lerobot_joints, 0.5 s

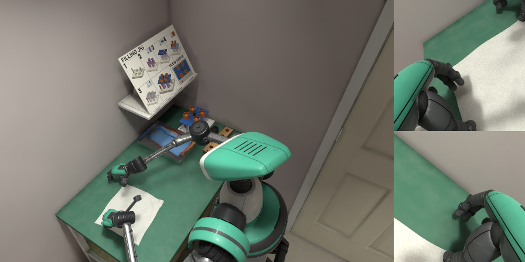R joints 88 20 -104 68 42 -42 76, 680 -36 21, 16 11 -98, 99 4 16, 57, tips 14 11 124, 24 84 126, 6 83 125, -10 41 66, -22 39 60. L joints 44 49 -47 112 37 -69 48, 530 162 53, 1 -11 -99, -100 7 -2, 58, tips 15 -10 125, 24 -84 125, 6 -83 126, -10 -40 66, -21 -39 60. Torso joints 239. Base. Camera -50 606 1273, 29 -65 -70, -91 -42 1
{"right_j1.pos": 87.8, "right_j2.pos": 20.1, "right_j3.pos": -103.8, "right_j4.pos": 68.5, "right_j5.pos": 41.9, "right_j6.pos": -42.0, "right_j7.pos": 76.0, "right_grip.pos": 60, "right_thumb_x.pos": 14.1, "right_thumb_y.pos": 11.2, "right_thumb_z.pos": 124.4, "right_index_x.pos": 23.8, "right_index_y.pos": 83.6, "right_index_z.pos": 125.6, "right_middle_x.pos": 6.1, "right_middle_y.pos": 83.5, "right_middle_z.pos": 125.3, "right_ring_x.pos": -9.9, "right_ring_y.pos": 40.6, "right_ring_z.pos": 65.9, "right_little_x.pos": -21.6, "right_little_y.pos": 38.8, "right_little_z.pos": 59.7, "left_j1.pos": 44.1, "left_j2.pos": 49.3, "left_j3.pos": -46.7, "left_j4.pos": 112.2, "left_j5.pos": 37.0, "left_j6.pos": -68.5, "left_j7.pos": 48.1, "left_grip.pos": 61, "left_thumb_x.pos": 14.6, "left_thumb_y.pos": -10.4, "left_thumb_z.pos": 124.5, "left_index_x.pos": 24.0, "left_index_y.pos": -83.8, "left_index_z.pos": 125.1, "left_middle_x.pos": 5.9, "left_middle_y.pos": -83.2, "left_middle_z.pos": 125.7, "left_ring_x.pos": -10.2, "left_ring_y.pos": -40.4, "left_ring_z.pos": 65.8, "left_little_x.pos": -21.1, "left_little_y.pos": -38.9, "left_little_z.pos": 59.8, "t1.pos": 239.2, "forward.pos": 0.0, "left.pos": 0.0, "turn_left.pos": 0.0}

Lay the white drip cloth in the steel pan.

{"right_j1.pos": 89.2, "right_j2.pos": 21.4, "right_j3.pos": -103.8, "right_j4.pos": 71.5, "right_j5.pos": 41.7, "right_j6.pos": -43.6, "right_j7.pos": 76.8, "right_grip.pos": 55, "right_thumb_x.pos": 12.9, "right_thumb_y.pos": 14.3, "right_thumb_z.pos": 124.3, "right_index_x.pos": 23.8, "right_index_y.pos": 83.8, "right_index_z.pos": 125.6, "right_middle_x.pos": 6.0, "right_middle_y.pos": 83.7, "right_middle_z.pos": 125.3, "right_ring_x.pos": -9.9, "right_ring_y.pos": 40.7, "right_ring_z.pos": 66.1, "right_little_x.pos": -21.1, "right_little_y.pos": 39.6, "right_little_z.pos": 59.1, "left_j1.pos": 44.0, "left_j2.pos": 49.4, "left_j3.pos": -46.7, "left_j4.pos": 112.4, "left_j5.pos": 36.9, "left_j6.pos": -68.5, "left_j7.pos": 48.2, "left_grip.pos": 62, "left_thumb_x.pos": 14.6, "left_thumb_y.pos": -9.3, "left_thumb_z.pos": 124.5, "left_index_x.pos": 24.0, "left_index_y.pos": -83.8, "left_index_z.pos": 125.1, "left_middle_x.pos": 5.9, "left_middle_y.pos": -84.2, "left_middle_z.pos": 125.7, "left_ring_x.pos": -10.3, "left_ring_y.pos": -40.4, "left_ring_z.pos": 65.9, "left_little_x.pos": -20.8, "left_little_y.pos": -38.9, "left_little_z.pos": 59.8, "t1.pos": 239.5, "forward.pos": 0.0, "left.pos": 0.0, "turn_left.pos": 0.0}
